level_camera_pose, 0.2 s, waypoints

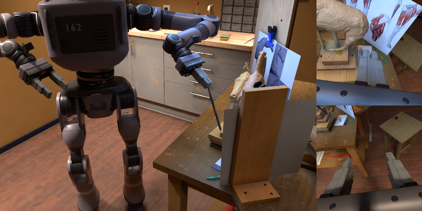R -350 356 814, 75 53 -39, -47 1 -88, 60. L 162 367 864, 55 51 -66, -77 1 -64, 1. Camera 1413, -1 46 89, 100 2 0
R413589454575553461453501412060 L540592466555551434423501436001

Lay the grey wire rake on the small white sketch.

R413589453 L541594463558550436425500433000
